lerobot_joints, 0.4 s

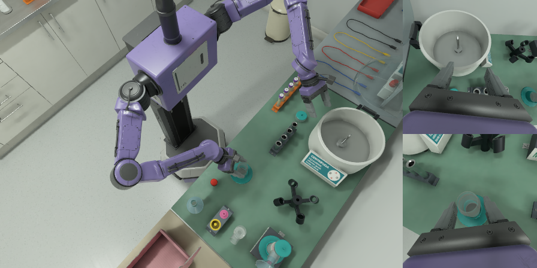R joints 89 55 60 124 12 49 61, 496 -125 75, 61 32 -73, 46 -89 0, 62. L joints 126 56 45 112 54 44 45, 612 237 226, 68 -15 -72, -22 -98 0, 72. Torso joints 827. Base. Camera 645 -454 1202, -32 28 -91, 76 65 -7
{"right_j1.pos": 89.0, "right_j2.pos": 55.4, "right_j3.pos": 60.4, "right_j4.pos": 124.2, "right_j5.pos": 12.1, "right_j6.pos": 49.3, "right_j7.pos": 61.1, "right_grip.pos": 66, "left_j1.pos": 125.9, "left_j2.pos": 56.2, "left_j3.pos": 44.9, "left_j4.pos": 111.6, "left_j5.pos": 53.9, "left_j6.pos": 43.7, "left_j7.pos": 45.4, "left_grip.pos": 77, "t1.pos": 826.8, "forward.pos": 0.0, "left.pos": 0.0, "turn_left.pos": 0.0}

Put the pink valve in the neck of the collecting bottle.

{"right_j1.pos": 90.5, "right_j2.pos": 56.8, "right_j3.pos": 60.1, "right_j4.pos": 126.2, "right_j5.pos": 13.2, "right_j6.pos": 50.1, "right_j7.pos": 60.0, "right_grip.pos": 68, "left_j1.pos": 126.0, "left_j2.pos": 56.2, "left_j3.pos": 44.9, "left_j4.pos": 111.6, "left_j5.pos": 53.9, "left_j6.pos": 43.8, "left_j7.pos": 45.4, "left_grip.pos": 77, "t1.pos": 826.9, "forward.pos": 0.0, "left.pos": 0.0, "turn_left.pos": 0.0}
